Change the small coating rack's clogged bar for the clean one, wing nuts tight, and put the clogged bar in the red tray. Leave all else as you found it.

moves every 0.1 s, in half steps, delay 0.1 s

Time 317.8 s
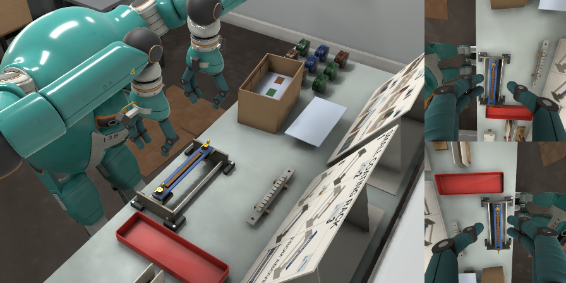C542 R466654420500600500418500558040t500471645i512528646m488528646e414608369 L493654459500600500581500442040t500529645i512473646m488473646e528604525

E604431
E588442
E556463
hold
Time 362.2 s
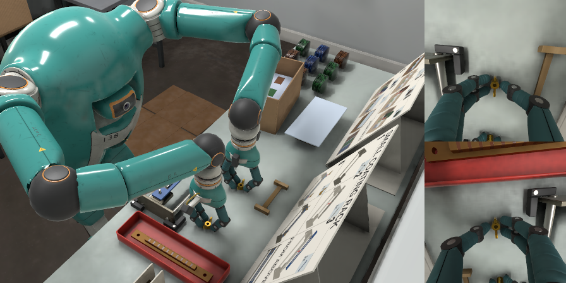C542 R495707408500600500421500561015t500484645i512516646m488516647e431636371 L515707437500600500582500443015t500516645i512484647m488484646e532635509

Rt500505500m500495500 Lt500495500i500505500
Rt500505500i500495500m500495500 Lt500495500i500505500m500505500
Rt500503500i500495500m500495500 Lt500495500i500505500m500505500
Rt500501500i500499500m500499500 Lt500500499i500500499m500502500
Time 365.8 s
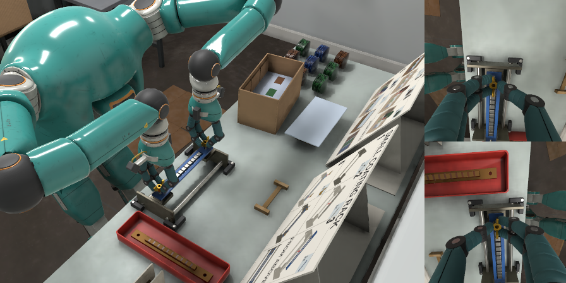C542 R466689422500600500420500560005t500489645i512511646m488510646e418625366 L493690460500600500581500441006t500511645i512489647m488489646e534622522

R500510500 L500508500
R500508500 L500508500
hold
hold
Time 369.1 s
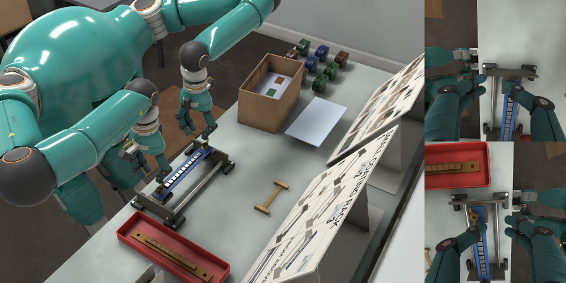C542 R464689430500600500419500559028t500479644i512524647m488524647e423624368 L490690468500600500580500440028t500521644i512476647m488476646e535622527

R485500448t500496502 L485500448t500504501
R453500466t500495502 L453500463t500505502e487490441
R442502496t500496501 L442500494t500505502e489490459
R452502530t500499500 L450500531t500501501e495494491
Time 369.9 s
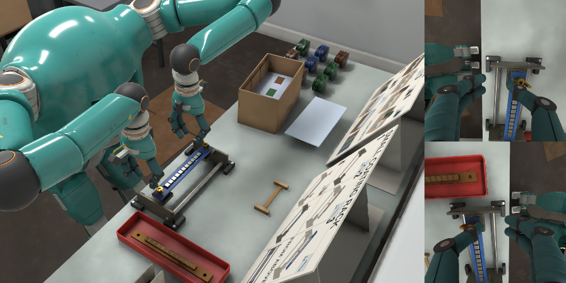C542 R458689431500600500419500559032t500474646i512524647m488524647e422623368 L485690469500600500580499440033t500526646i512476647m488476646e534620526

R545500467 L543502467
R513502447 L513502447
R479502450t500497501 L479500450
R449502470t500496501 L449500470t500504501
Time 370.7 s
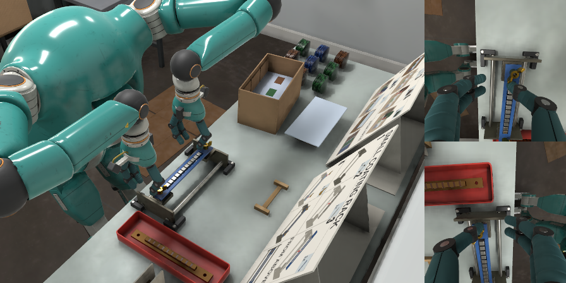C542 R455690426501600500419500559036t500471646i512524647m488524647e416624365 L482690464501600500580500440036t500529646i512476647m488476646e533621520

R550500528t500504499e553498523 L549500527e509496558
R557500494t500502500 L557502494t500498499e503498531
R540500464 L540500461
R506504445 L508502444
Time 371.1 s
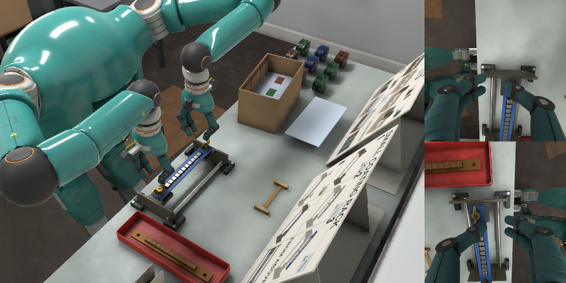C542 R464690430500600500419500559029t500478645i512524647m488524647e422624368 L491690467500600500580500440029t500522644i512476647m488476646e534621526

R473502452t500496501 L473502452t500504501
R447500474 L445500475t500505502
R444502508t500497500 L441500508
R461502541 L458500540
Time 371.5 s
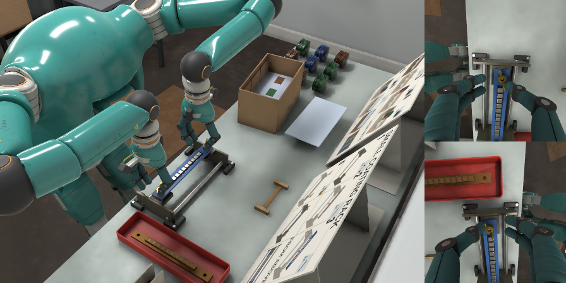C542 R458690422501600500419501559034t500472646i512524647m488524647e413624364 L485690460500600500580500440035t500528646i512476647m488476646e533622516

R494500555t500502499 L495500554
R530500548t500504499 L533500548t500496499
R552500521t500505499 L549500521t500496499e508500553
R554500486t500502500e515500506 L552502485t500498500e502498521
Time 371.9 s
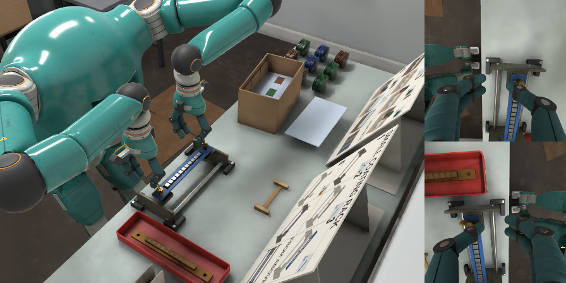C542 R459690431500600500419500559032t500475645i512524647m488524647e423625368 L486690469500600500580500440032t500525645i512476647m488476646e534621527

R533500464 L534502463
R509500464 L509500464
R495502475t500496501 L495500475t500504501
R495502488t500496501 L494500487t500505501
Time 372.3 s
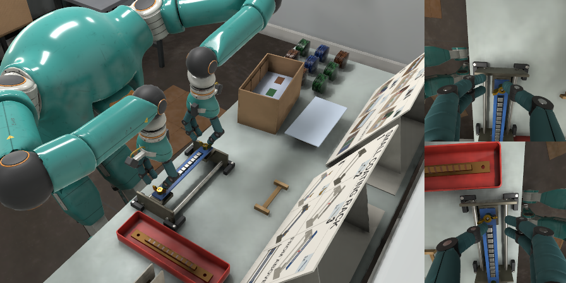C542 R465690426500600500419500559028t500478645i512524647m488524647e420624366 L491691464500600501580500440028t500521645i512476647m488476646e534622523

Rt500495501 Lt500505501
Rt500496501 Lt500505501
hold
Rt500497501 Lt500503500
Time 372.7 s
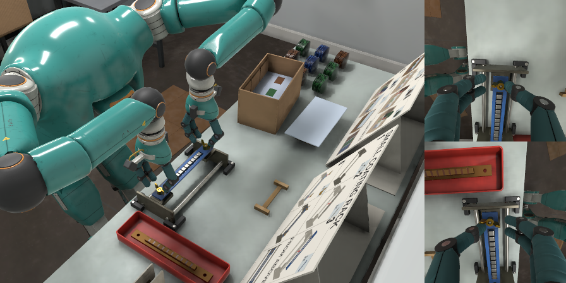C542 R464690425500600500419500559032t500475645i512524647m488524647e419624366 L491691463500600500580500440032t500525646i512476647m488476646e534622523

hold
Rt500498501
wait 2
R500500497t500506500i500495500m500495500 L500500497t500492500i500506500m500504500
R505500496t500507499 L503500495t500490500
R506502495t500507499i500495500m500495500 L505500493t500495500m500504500
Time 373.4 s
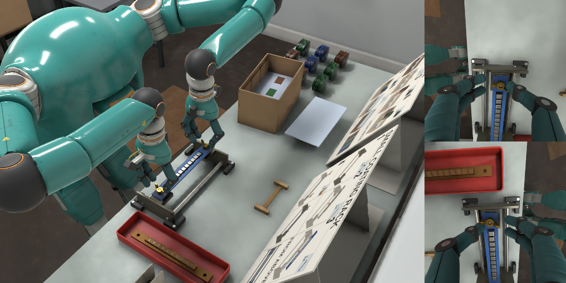C542 R464690425500600500419500559030t500475646i512522647m488522647e419624366 L491691462500600500580500440030t500524646i512478647m488477646e534622523

R505502496t500507499i500495500m500495500 L503502497t500494500i500505500m500504501
R503500497t500503499i500498500m500498500 L502502499m500504501
R503500497t500506498i500496499m500496499 L503500497t500499500i500501500m500502500
R503502497t500510497i500493498m500493498 L505500496t500495499i500504499m500503499
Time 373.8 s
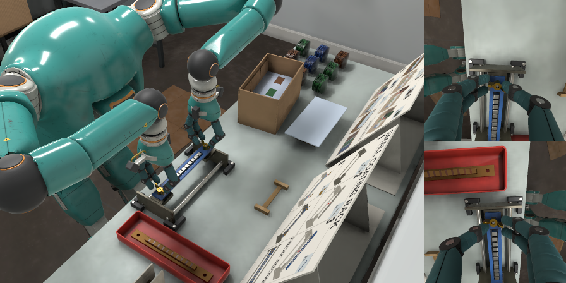C542 R466690424500600500419500559019t500481645i512518647m488517647e419625366 L493691462500600500580500440019t500519646i512484647m488482647e534622523

R503502497500504500500t500511496i500492497m500492497 L503502497500502500500t500498500i500501500
R502500499500512500500 L502502499500512500500t500498500m500502500
R502500499500526500500t500497502i500503502m500503502 L500500497500528500500i500499500
R502498499500562500500t500494502 L500500497500562500500
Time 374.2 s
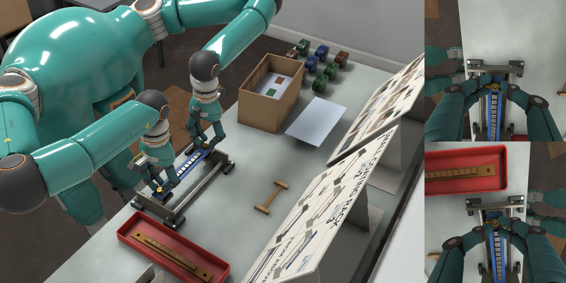C542 R466691424500600500423500564006t500488643i512512645m488510644e420625366 L493691461500600500576500435015t500516646i512485647m488484646e534623523

R502498496499594498500t500494503i500504502e498490501 L502500496501594502500
R502500493499610498500t500495502i500503501 L500500494501610502500
R502500493499612498500m500501500e494486500 L500500494500612500500t500500499e502504499
R500502494499612498500 L499500493498612501500
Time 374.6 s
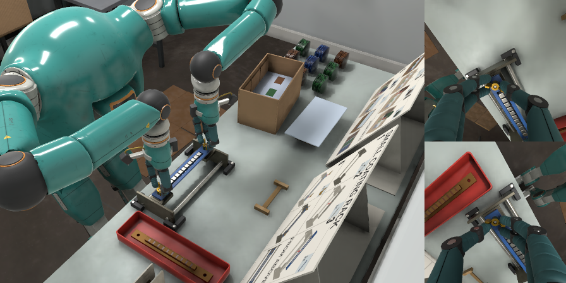C542 R467690423500600500482500598016t500482646i512516647m488515647e419623366 L494691460500600500518500402015t500516646i512484647m488484647e535625523

R499500496500612497500 L498500494500612500500
R498500494500612497500e490492498 L496500495500612500500
R496500495499612498500 L496500495501614502500
R496500495499614498500t500501500 L495500497501614502500e500506494
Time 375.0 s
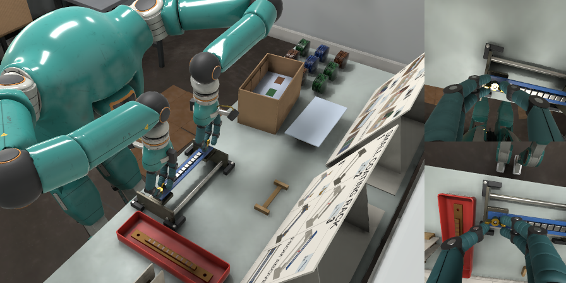C542 R467690421500600500561500580018t500481646i512517647m488515647e418621366 L493691459500600500439500421015t500516645i512484647m488484647e535627521

R495500497499614498500 L495500497500612500500t500501501
R495500497500612497500i500499500e493486501 L494500500500612500500
R496500498500612497500t500501499 L494500500501612502500
R496500501499612498500 L496500501501612502500e500506497
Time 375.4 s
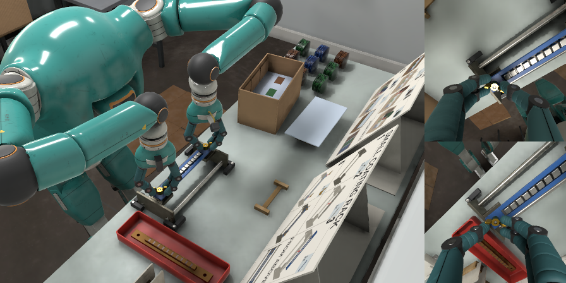C542 R466690421500600500600500508017t500482646i512516647m488515647e417619366 L492691459500600500400500493015t500516645i512484647m488484647e535629520

R496500501499612498500t500502499 L496500501498612501500
R494500502499612498500 L494500502498614501500m500501499
R494500502499614498500e497486503 L495500504500612500500e500506500
R497500503500612497500t500503499i500499499 L497500503500608500500
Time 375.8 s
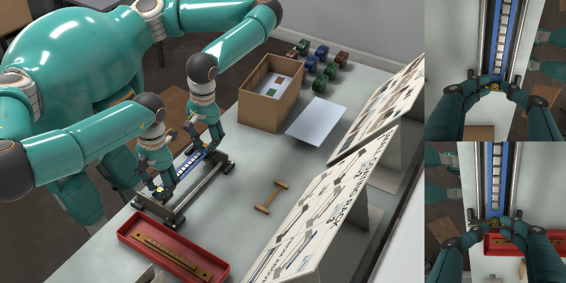C542 R464690422500600500573500431017t500482646i512516647m488515647e417617367 L491691459500600500428500570016t500517646i512484647m488484647e535630520

R498500504500606497500 L497500503501600502500
R500500503500590500500 L498500504501582502500
R500500503500570500500t500503499e502486506 L500500503500562500500
R500500500499552498500 L498500501500544500500m500501500e501496502
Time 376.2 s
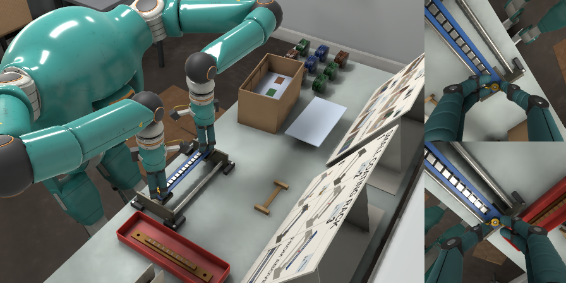C542 R464690422500600500510500401017t500482646i512516647m488515647e417615368 L491691460500600500486500599016t500517646i512484647m488484646e535632520

R500498500499538498500t500504499 L498498501500532500500
R500500500500522500500 L500500500500518500500
L500500500500508500500
Rt500504499i500498500
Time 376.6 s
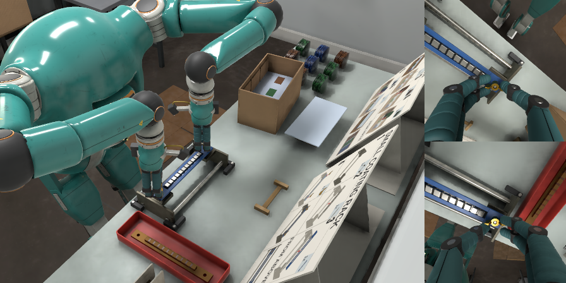C542 R464691423500600500488500401016t500482646i512516647m488515647e417614368 L491691460500600500504500600016t500517646i512484647m488485647e535632521

Lt500499499
R500500497500500500500t500500499i500502500m500505500 L500500500500500500500t500504499i500496500m500497500
R500500497500484500500t500490499i500512499m500513500 L499500498500484500500t500514499i500488500m500486500
R500498497498470501500t500479499i500524499m500521500 L499498498500470500500t500525499i500480500m500475499
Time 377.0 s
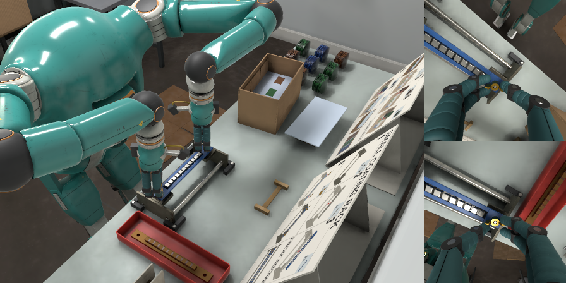C542 R464691423500600500494500400020t500481645i512517646m488519647e417614368 L491691460500600500498500600020t500519645i512481647m488484646e535632521

R500488497500478500500t500474499i500529499m500519500 L499488498500478500500t500529499i500481500m500470499
R497476500500492500500t500481499i500519499 L500476500t500515500m500480499
R493454498t500494500i500505500 L502452509t500503501m500495500
R487430498t500501501i500498501 L503430519t500496501m500503501
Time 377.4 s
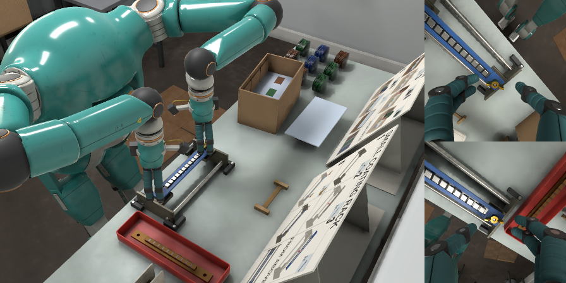C542 R463685422500600500505500400065t500457644i512542646m488537647e415612368 L491685461500600500489500599067t500543645i512463647m488457646e535628521

R479412494t500503501i500496501 L503412529e496448532
R475406492 L504406533e494446536
R478422492t500501500 L503422529e494456534
R486448496 L503448519t500499500m500501500
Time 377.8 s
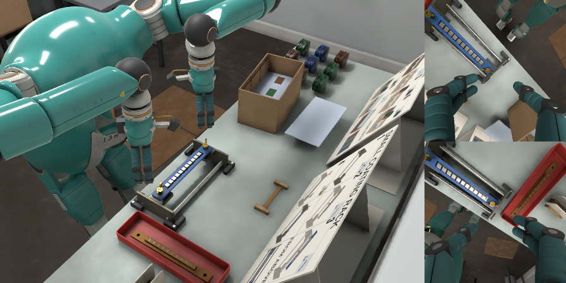C542 R458666421501600500505500400061t500460645i512539647m488538647e406604368 L492667467500600500489500599061t500540645i512463647m488461647e534618528

R493474498 L502474509
hold
hold
hold
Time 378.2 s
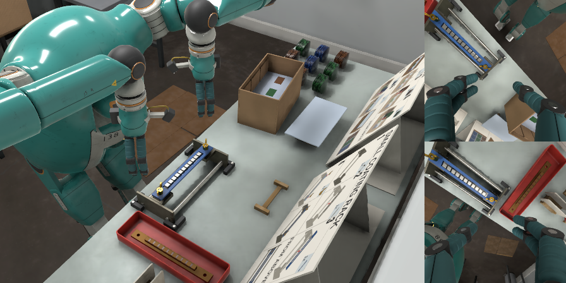C542 R458663420500600500505500400061t500460645i512538647m488538647e404602369 L492664468500600500489500599061t500539645i512463647m488462647e533616530

hold
hold
hold
hold
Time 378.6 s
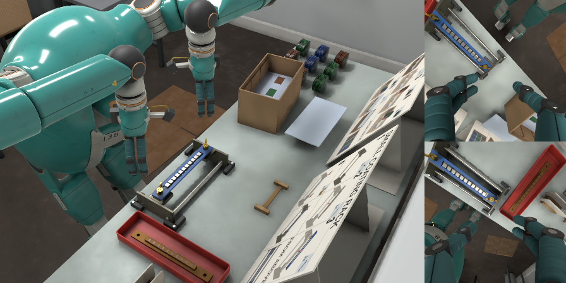C542 R458663420500600500505500400061t500460645i512538647m488538647e404602369 L492664468500600500489500599061t500539645i512463647m488462647e533616529

hold
hold
hold
hold
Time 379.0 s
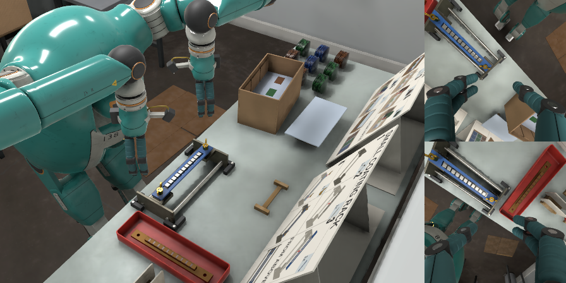C542 R458663420500600500505500400061t500460645i512538647m488538647e404602369 L492664468500600500489500599061t500539645i512463647m488462647e533616529

done
